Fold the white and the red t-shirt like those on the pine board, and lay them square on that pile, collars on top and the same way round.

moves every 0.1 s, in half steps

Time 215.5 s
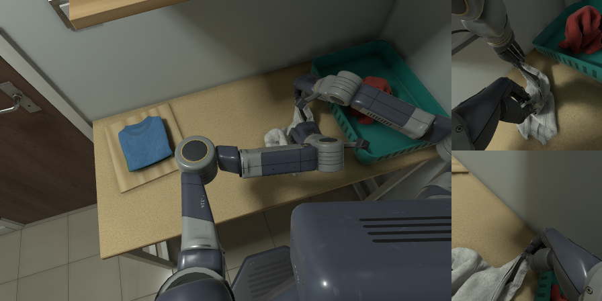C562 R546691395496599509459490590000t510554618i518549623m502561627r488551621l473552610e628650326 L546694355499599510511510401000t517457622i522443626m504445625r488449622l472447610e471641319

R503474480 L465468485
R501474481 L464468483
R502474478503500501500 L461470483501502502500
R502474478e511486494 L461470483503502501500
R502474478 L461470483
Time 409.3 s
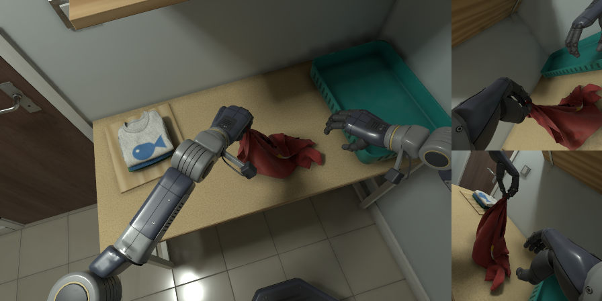C562 R562668344470592527432460561048t515515624i521578625m504578625r487579621l472581609e646671272 L500655348516592536456540420000t515453621i521441625m504443625r488446621l473444609e429629249

R504496498503494505500 L514450501511482492500e505464502
R502496499503494505500 L512452500511482494500
R501496497505494504500t500499500m500501500r500501500 L511454499511482494500
R503496496505494504500 L510452497512482493500
R503496496505494504500i500501500l500501500 L504452495511482494500
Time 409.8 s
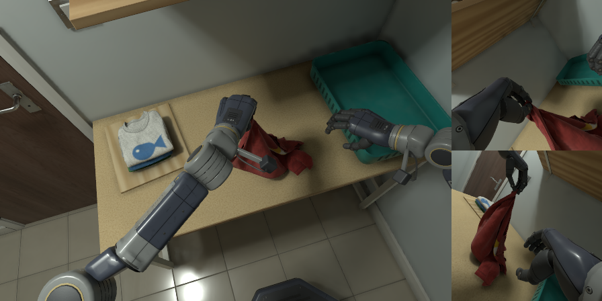C562 R563667344464589528430454555049t515515624i521579625m504579625r487580621l472581609e646674270 L503642349515586549473551418000t515453621i521441625m504443625r488446621l473444609e430622249

R501496497505494504500 L503452496511480494500e507484505
R501496497505494504500t500499500r500501500 L502454495511480496500e511480508
R501496497504494507500 L500452496511480499500
R501494497504496507500m500501500 L497452495512480500500m500505498
R501494497503496505500 L496450493512480500500
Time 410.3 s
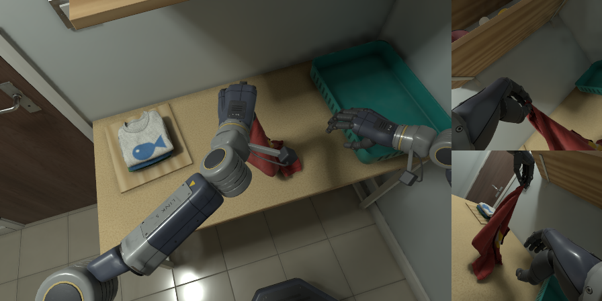C562 R563666344458586530430448550051t515514624i521579625m504580625r487580621l472582609e645677268 L502629349506580560490560421000t515453621i521441625m504443625r488446621l473444609e433617251

R500496496503496505500t500499500i500501500l500501500 L496450493512480500500i499514495
R500496496505496504500 L496452493509482500500
R500494496505494504500r500501500 L496454493509482500500e518498520
R502496495503494505500 L494456494512480500500t503484493i500514495e519500522
R502496495503496505500t500499500i500501500m500501500l500501500 L494458494512480500500m501505498r500501500e521488518
